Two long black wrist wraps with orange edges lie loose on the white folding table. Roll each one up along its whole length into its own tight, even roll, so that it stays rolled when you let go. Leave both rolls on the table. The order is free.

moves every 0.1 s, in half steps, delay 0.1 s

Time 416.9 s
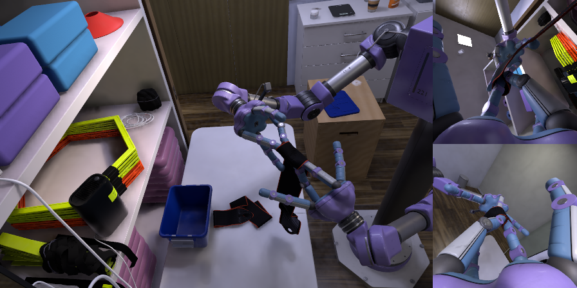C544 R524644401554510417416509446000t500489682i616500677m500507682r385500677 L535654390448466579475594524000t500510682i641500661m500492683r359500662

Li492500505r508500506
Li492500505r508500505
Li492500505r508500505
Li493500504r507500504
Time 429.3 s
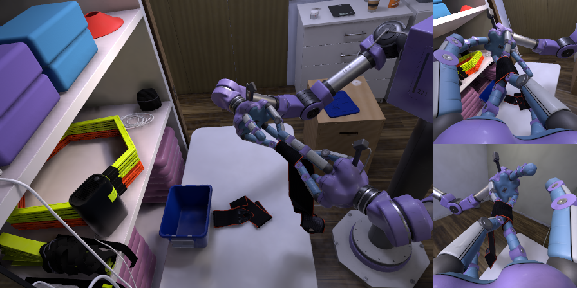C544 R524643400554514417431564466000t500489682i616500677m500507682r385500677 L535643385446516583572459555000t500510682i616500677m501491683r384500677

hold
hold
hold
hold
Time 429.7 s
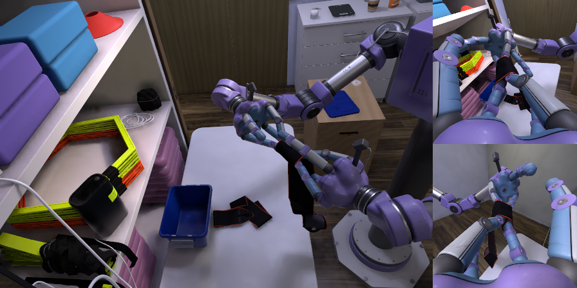C544 R524643400554514417431564466000t500489682i616500677m500507682r385500677 L535643385446516583572459555000t500510682i616500677m501491683r384500677

hold
hold
hold
hold
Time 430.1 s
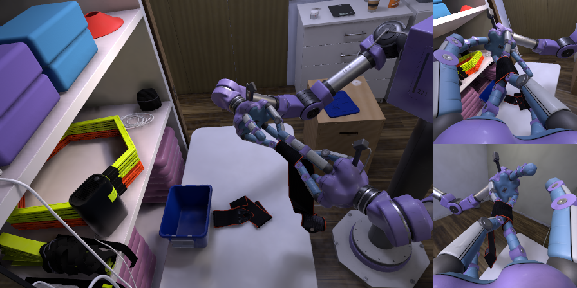C544 R524643400554514417431564466000t500489682i616500677m500507682r385500677 L535643385446516583572459555000t500510682i616500677m501491683r384500677

hold
hold
hold
hold
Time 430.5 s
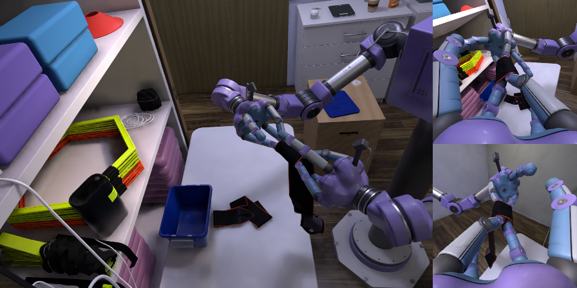C544 R524643400554514417431564466000t500489682i616500677m500507682r385500677 L535643385446516583572459555000t500510682i616500677m501491683r384500677

hold
hold
hold
hold
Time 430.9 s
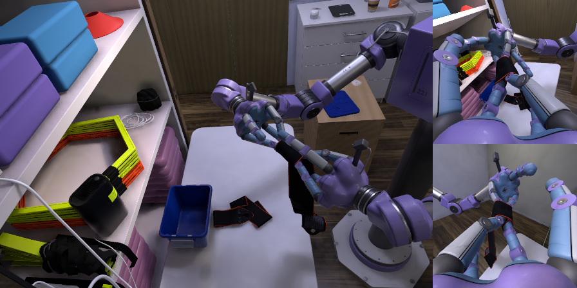C544 R524643400554514417431564466000t500489682i616500677m500507682r385500677 L535643385446516583572459555000t500510682i616500677m501491683r384500677

hold
hold
hold
hold
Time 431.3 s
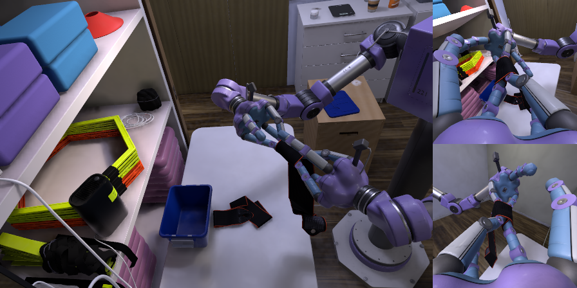C544 R524643400554514417431564466000t500489682i616500677m500507682r385500677 L535643385446516583572459555000t500510682i616500677m501491683r384500677

hold
hold
hold
hold
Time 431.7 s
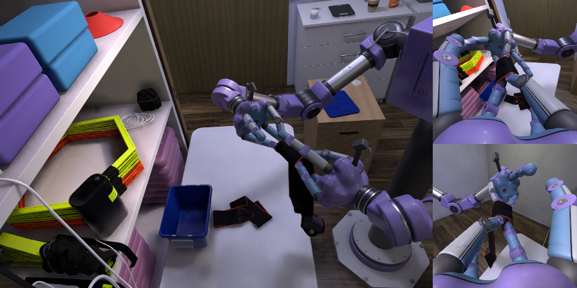C544 R524643400554514417431564466000t500489682i616500677m500507682r385500677 L535643385446516583572459555000t500510682i616500677m501491683r384500677

hold
hold
R500500500507502487500 L500498500511498485500
R498500500514504471500 L498498498524494468500
R498500498518506452500 L498498498542492453500
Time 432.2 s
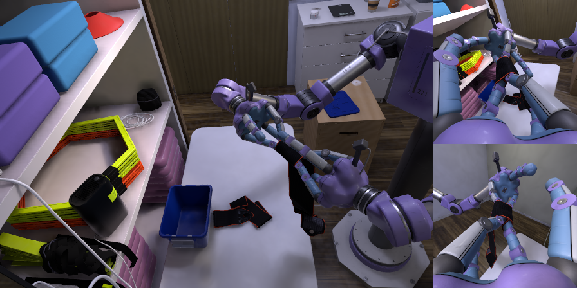C544 R524643400554513417433567468000t500489682i616500677m500507682r385500677 L535643385446515583570455554000t500510682i616500677m501491683r384500677

R496502498521506436500 L498500496556490443500
R496502498520502428500 L496502496563492439500
R496504498518500424500 L496502496567496439500
R496506498518498426500 L496502496567500439500
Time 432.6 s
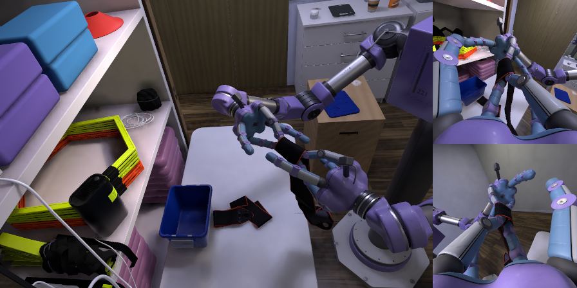C544 R523643400554504416462590480000t500489682i616500677m500507682r385500677 L535643385445508583546420538000t500509682i616500677m501491683r384500677

R496504498521496430500 L496504494563502439500
R496502498520494444500 L496502496548502450500
R498502500517496461500 L496502498533502463500
R498502500509498481500 L498500498517502481500
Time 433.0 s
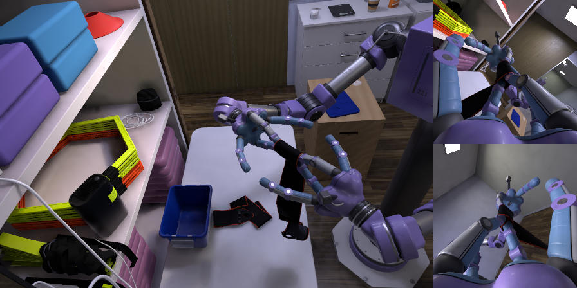C544 R522643400554487417517598495000t500489682i616500677m500507682r385500677 L533643384445493583500400491000t500509682i616500677m501491683r384500677

L500500500
R500500500500500500500 L500500500500500498500
hold
hold
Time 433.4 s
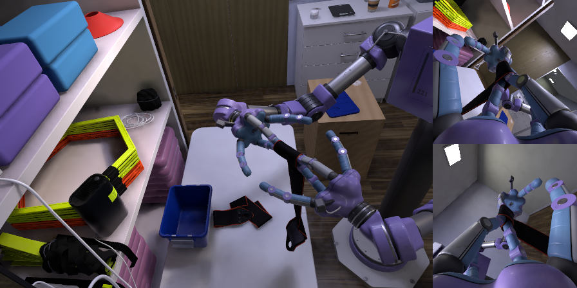C544 R522643400554485417525597499000t500489682i616500677m500507682r385500677 L533643383445491583491402484000t500509682i616500677m501491683r384500677

hold
hold
hold
hold
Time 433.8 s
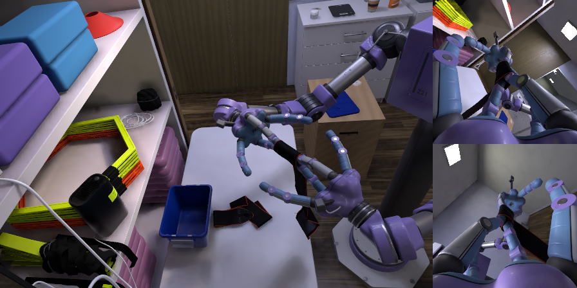C544 R522643400553486417526597500000t500489682i616500677m500507682r385500677 L533643383445492583490402484000t500509682i616500677m501491683r384500677

hold
Lt500487493m499517492
Lt500489494i502500499m499515493r499500499
Lt500490495i505500497m499513494r495500497
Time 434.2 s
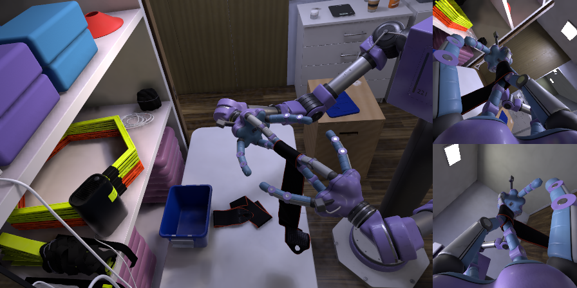C544 R522643400553486417525597500000t500489682i616500677m500507682r385500677 L533643383445492583490402484000t500509682i616500677m501491683r384500677

Lt500490495i509500495m499511495r491500495
Lt500491495i511500494m499510495r488500494
Li512500494m499509496r488500494
Li511500494r490500494
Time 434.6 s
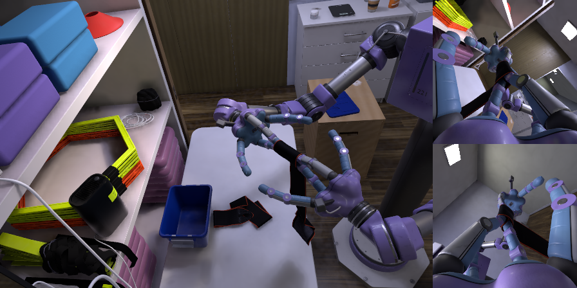C544 R522643400553486417525597500000t500489682i616500677m500507682r385500677 L533643383445492583490402484000t500510682i623500673m501492683r376500673

Lt500491496i509500495r492500495
Li506500496m499508497r494500495
Li505500497r495500496
Li503500497r496500497
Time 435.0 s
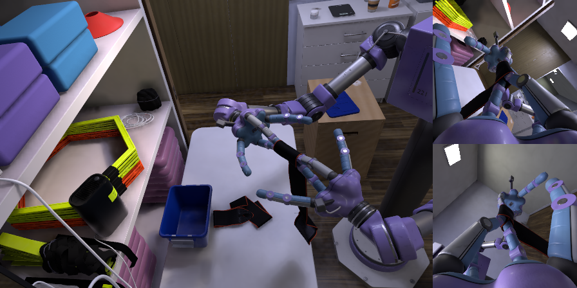C544 R522643400553486417525597500000t500489682i616500677m500507682r385500677 L533643383445492583490402484000t500510682i636500666m501492683r365500666

Lt500492496i503500497r496500497
hold
Li502500498
Li502500499r499500499
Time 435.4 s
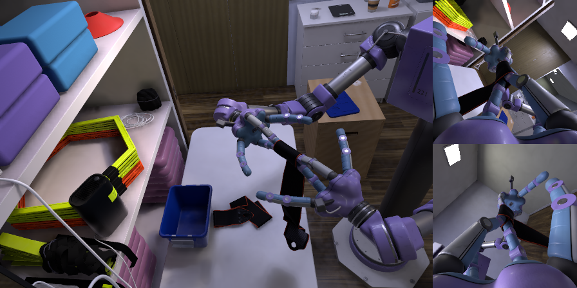C544 R522643400553486417525597500000t500489682i616500677m500507682r385500677 L533643383445492583490402484000t500510682i639500663m501491683r361500663

hold
Lm499508497r499500499
hold
hold
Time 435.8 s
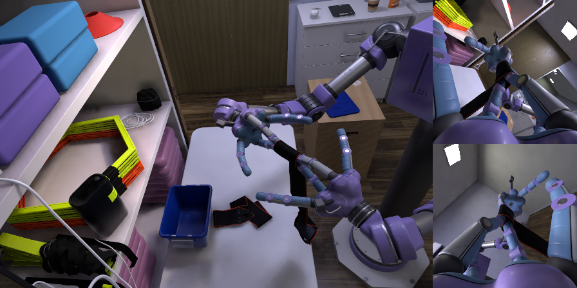C544 R522643400553486417525597500000t500489682i616500677m500507682r385500677 L533643383445492583490402484000t500510682i641500662m501491683r360500662

hold
hold
hold
hold
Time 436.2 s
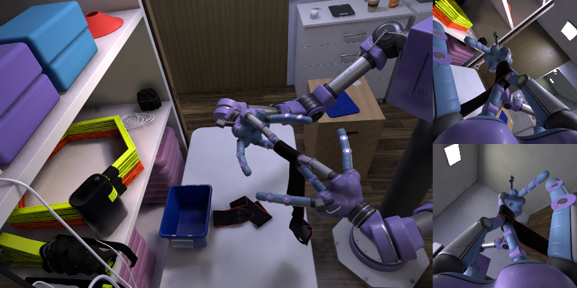C544 R522643400553486417525597500000t500489682i616500677m500507682r385500677 L533643383445492583490402484000t500509682i641500662m501490684r359500661

hold
hold
hold
hold
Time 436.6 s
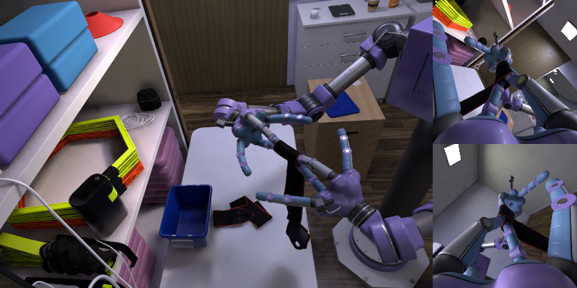C544 R522643400553486417525597500000t500489682i616500677m500507682r385500677 L533643383445492583490402484000t500509682i641500662m501490684r359500661

hold
hold
hold
hold
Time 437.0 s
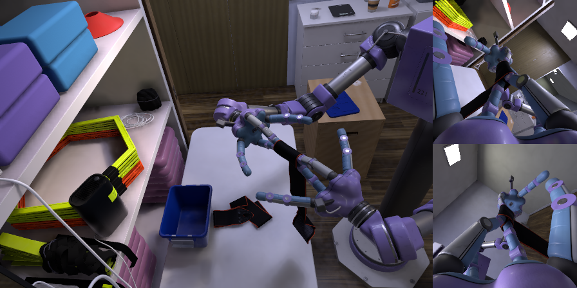C544 R522643400553486417525597500000t500489682i616500677m500507682r385500677 L533643383445492583490402484000t500509682i641500662m501490684r359500661

hold
hold
hold
hold
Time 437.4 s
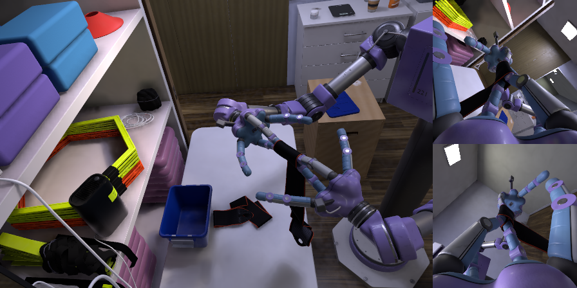C544 R522643400553486417525597500000t500489682i616500677m500507682r385500677 L533643383445492583490402484000t500509682i641500662m501490684r359500661

hold
hold
hold
hold
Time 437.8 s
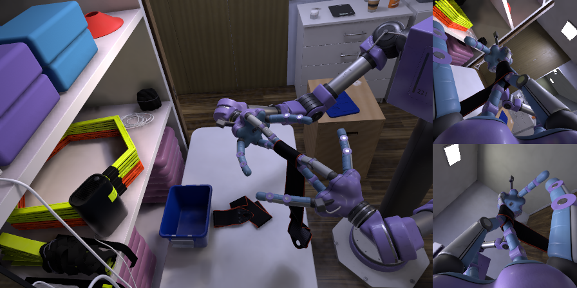C544 R522643400553486417525597500000t500489682i616500677m500507682r385500677 L533643383445492583490402484000t500509682i641500662m501490684r359500661

hold
hold
hold
hold
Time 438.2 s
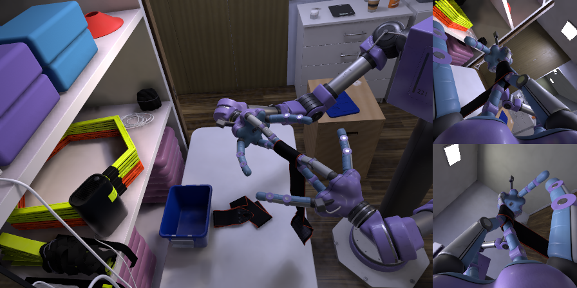C544 R522643400553486417525597500000t500489682i616500677m500507682r385500677 L533643383445492583490402484000t500509682i641500662m501490684r359500661

hold
hold
hold
hold
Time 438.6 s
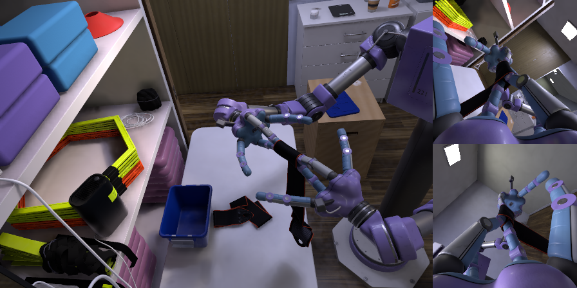C544 R522643400553486417525597500000t500489682i616500677m500507682r385500677 L533643383445492583490402484000t500509682i641500662m501490684r359500661

hold
hold
hold
hold
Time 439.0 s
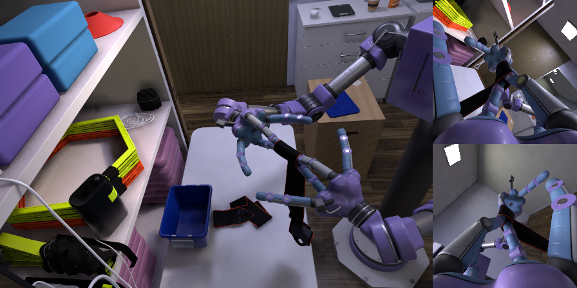C544 R522643400553486417525597500000t500489682i616500677m500507682r385500677 L533643383445492583490402484000t500509682i641500662m501490684r359500661

hold
hold
hold
hold
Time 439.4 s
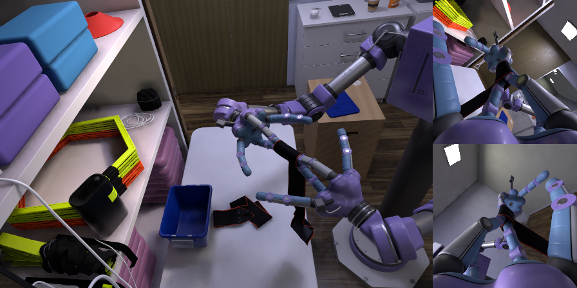C544 R522643400553486417525597500000t500489682i616500677m500507682r385500677 L533643383445492583490402484000t500509682i641500662m501490684r359500661

hold
hold
hold
hold
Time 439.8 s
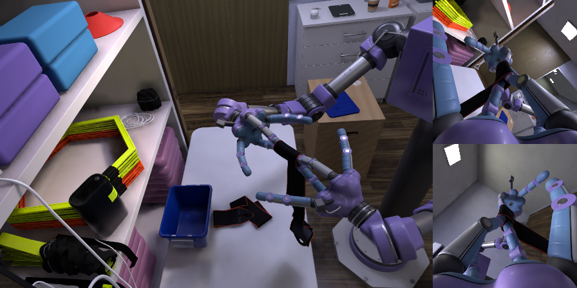C544 R522643400553486417525597500000t500489682i616500677m500507682r385500677 L533643383445492583490402484000t500509682i641500662m501490684r359500661

hold
hold
hold
hold
